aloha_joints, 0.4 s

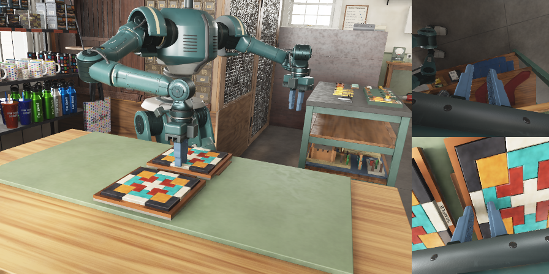R joints 52 58 -64 93 -109 83 4, 462 -338 45, 1 1 -100, -47 88 1, 24. L joints 60 51 -60 110 -106 101 -38, 433 239 144, 0 1 -100, 100 0 0, 24. Torso joints 441. Base. Camera 1211 -902 403, -72 63 -29, 65 76 5
[1.047, 0.889, -1.051, 1.912, -1.852, 1.768, -0.659, 0.22, 0.909, 1.010, -1.122, 1.626, -1.905, 1.448, 0.067, 0.21, 0.441, 0.000, 0.000, 0.000]

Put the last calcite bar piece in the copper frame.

[1.046, 0.889, -1.051, 1.912, -1.852, 1.768, -0.659, 0.22, 0.931, 1.021, -1.110, 1.653, -1.889, 1.484, 0.078, 0.58, 0.441, 0.000, 0.000, 0.000]
